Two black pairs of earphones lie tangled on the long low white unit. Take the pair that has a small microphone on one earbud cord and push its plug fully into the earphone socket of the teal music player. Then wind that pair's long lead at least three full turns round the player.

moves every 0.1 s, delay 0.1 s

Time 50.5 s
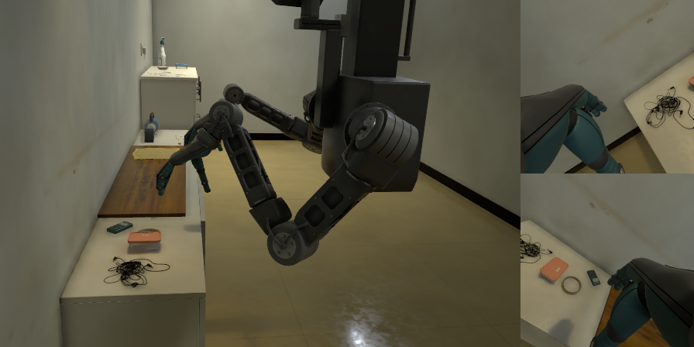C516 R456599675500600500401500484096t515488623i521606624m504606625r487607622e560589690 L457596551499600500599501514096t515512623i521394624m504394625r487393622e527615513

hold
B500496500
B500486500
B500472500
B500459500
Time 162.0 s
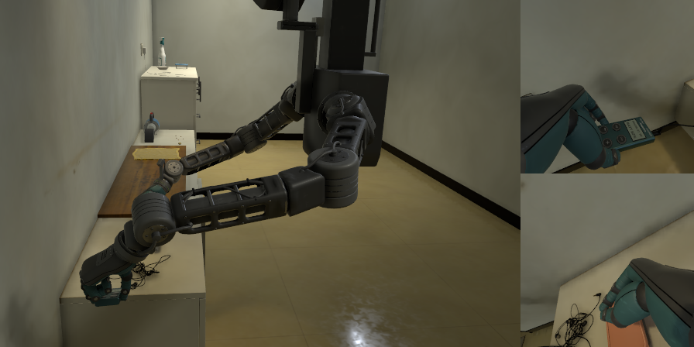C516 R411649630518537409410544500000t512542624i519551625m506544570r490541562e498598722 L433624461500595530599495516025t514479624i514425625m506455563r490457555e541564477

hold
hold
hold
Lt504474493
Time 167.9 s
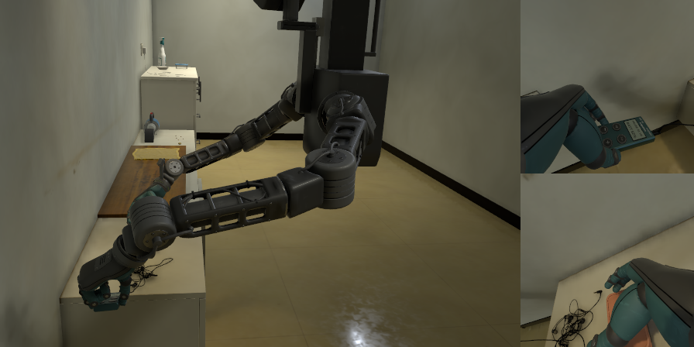C516 R412649626521545413409541499080t515501624i524593625m506597625r490540566e496597722 L433624457500595530599495516025t514480624i514425625m506455563r490457555e540565478

R510497467519489506500t500506500i500488500m500488500
R510498467520489506500t500506500i500496500m500488500
R511498467520489506500t500505500i500496500m500495500
R511498466519489506500m500496500
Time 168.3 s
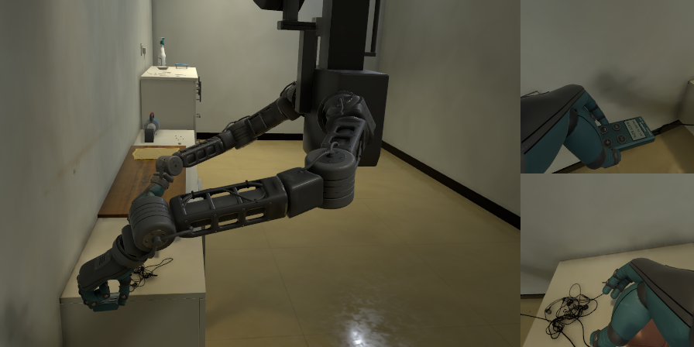C516 R418649612529571436406532494057t515510624i524583626m506582626r490540566e486593713 L433624457500595530599495516025t514480624i514425625m506455563r490457555e540565478

R511498466519489506500t501505500i499496500
R511499466519488506500t501518498i499490499m500490498r500500498
R511501466519488506500t500506499i500496499m500496499r500500499
R512504467520489506500t500496500i500502500m500501500r500500501
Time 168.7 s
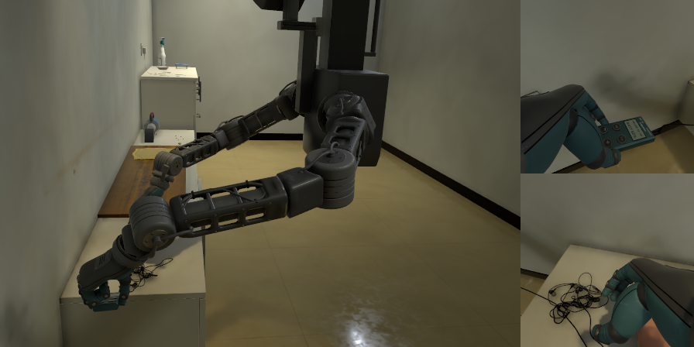C516 R422649601530586459405526487039t515522624i523575625m506576625r490540565e481591704 L433624457500595530599495516025t514480624i514425625m506455563r490457555e540565478

R512507467520489506500m500505501e483491458
R512510467519488506500r500500501
R512513467519488506500
R513516468518489506500
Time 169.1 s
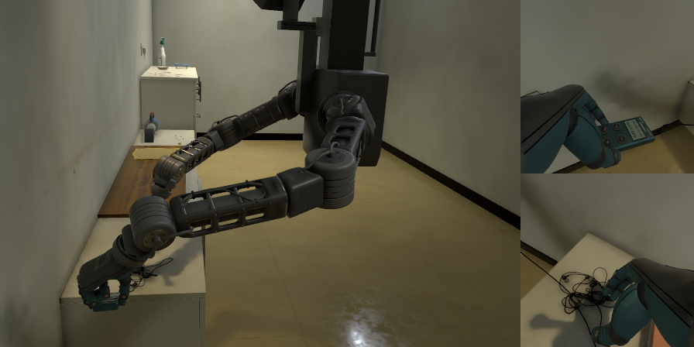C516 R428654587524597493405522476051t515514624i523580625m506580625r490540566e473588681 L433624457500595530599495516025t514480624i514425625m506455563r490457555e540565478

R509520477512493504500
R505523487506497502500
R501517497
hold
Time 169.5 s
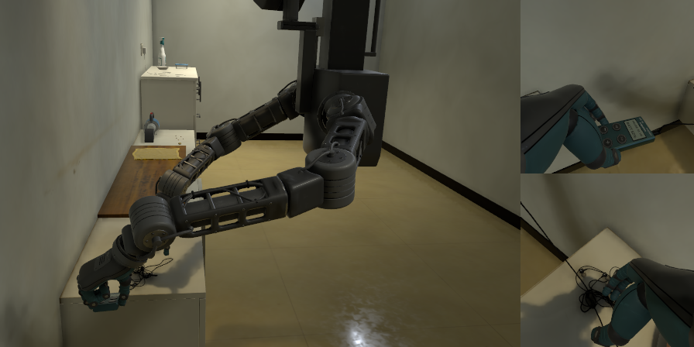C516 R430662581520598506406521472051t515514624i523580625m506580625r490540566e474589670 L433624456500595530599495516025t514480624i514425625m506455563r490457555e540565478

hold
hold
hold
hold
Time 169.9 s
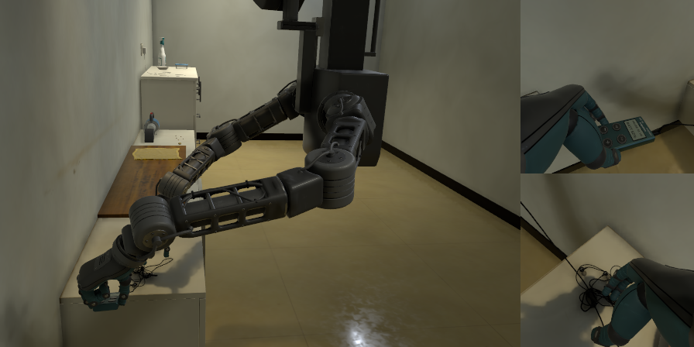C516 R430662581520598506406521473051t515514624i523580625m506580625r490540566e475590669 L433624457500595530599495516025t514480624i514425625m506455563r490457555e540565478

hold
R498504500
R497508499
R497512499
R498513500
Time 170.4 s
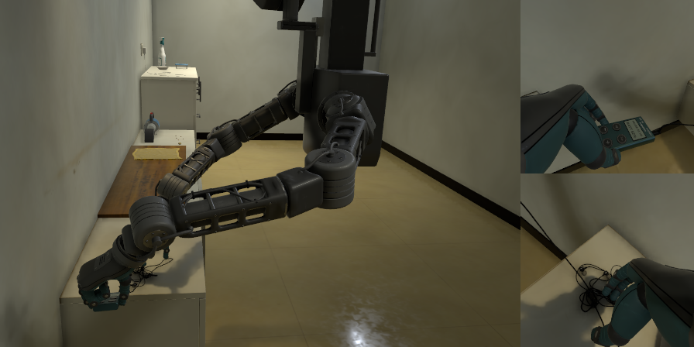C516 R430664581520598506406521473051t515514624i523580625m506580625r490540566e475590668 L433624457500595530599495516025t514480624i514425625m506455563r490457555e540565478

R499514501
R500513500
R500511500
R500508499e500500497
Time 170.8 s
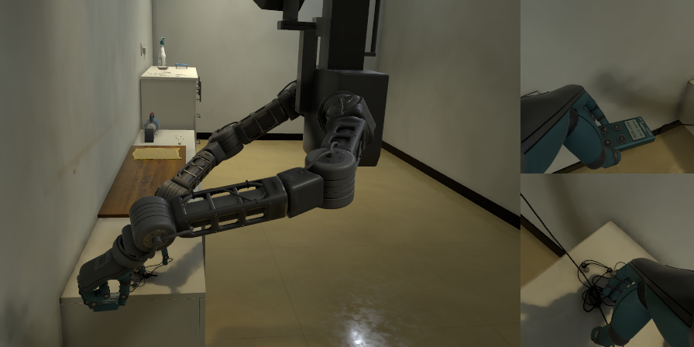C516 R429669581520598506406521473051t515514624i523580625m506580625r490540566e477592667 L433624457500595530599495516025t514480624i514425625m506455563r490457555e540565478

R500505500
hold
Ri501501500
hold
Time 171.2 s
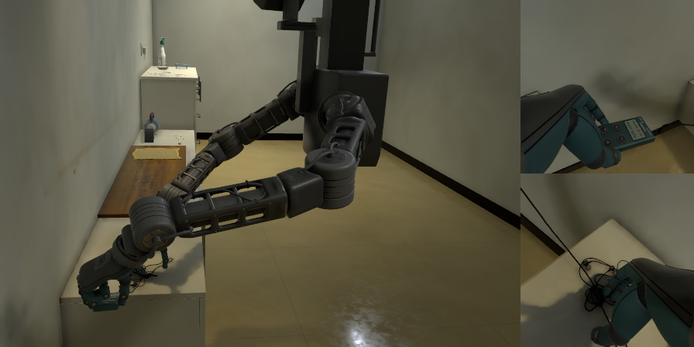C516 R429671581520598506406521472051t515514624i523579625m506580625r490540566e477592666 L433624457500595530599495516025t514480624i514425625m506455563r490457555e540565478

hold
Rm500502500
Ri500502500 L500499501
R500502500m500502501 L501495505498500499500
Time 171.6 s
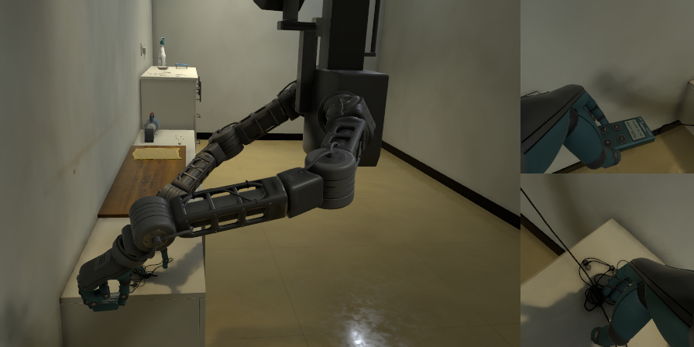C516 R429671581520598506406521472052t515513624i524580625m506580625r490540566e477592666 L433624457500595530599495516025t514480624i514425625m506455563r490457555e540565478

R500504500 L502489510495500499500
R500505500 L503482516491500499500
R501505500 L504478520489499498500
R502505500 L504477522489499498500
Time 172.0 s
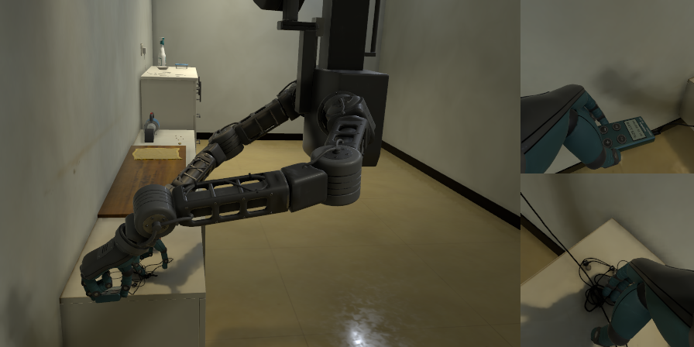C516 R429672581519598506406520472050t515513624i523578625m506579625r490540566e477592666 L434620460501597523599495516025t514480624i514425625m506455563r490457555e543562476

Ri501504500m501504501 L504476522489499498500
Rm501505501 L504476522489499498500
Ri501505501 L505476522489499498500
R502505500m501506501 L505475521489499498500t503473493
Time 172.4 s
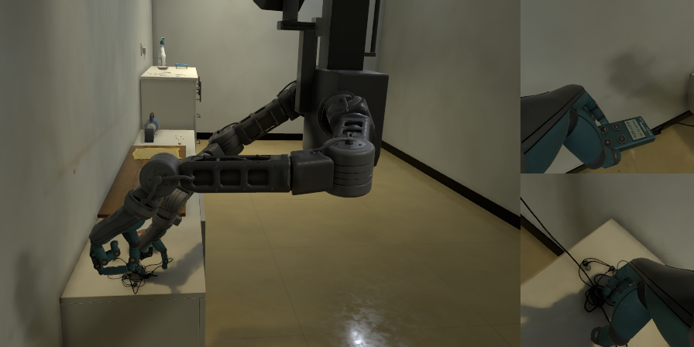C516 R429672581519598506406520473050t515513624i524578625m506578625r490540566e477592666 L435609470504600505598495519025t514480624i514425625m506455563r490457555e548557474

Ri501506501 L505474518489499498500
L505472512490499499500
Rm500506501 L505471506491500499500
Ri500507500 L504475501493500499500
